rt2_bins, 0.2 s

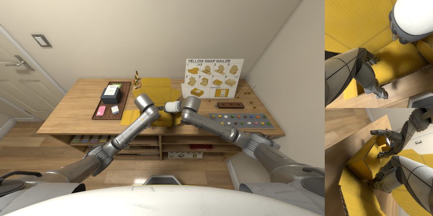R 580 -57 50, 48 -7 -87, 11 99 -1, 0, tips 17 40 134, 25 54 135, 6 55 135, -11 55 132. L 521 79 35, -29 -2 -96, -95 -9 29, 101, tips 9 6 133, 25 -111 135, 7 -110 135, -11 -112 131. Base. Head 0 52. Camera 127 -1 667, 62 0 -79, 0 -100 0

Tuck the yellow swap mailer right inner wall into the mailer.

0 124 128 124 129 103 128 255 128 128 128 128 128 128 128 128 128 128 128 128 128 128 128 128 128 128 0 128 128 128 128 128 128 128 127 128 128 128 128 128 128 128 128 128
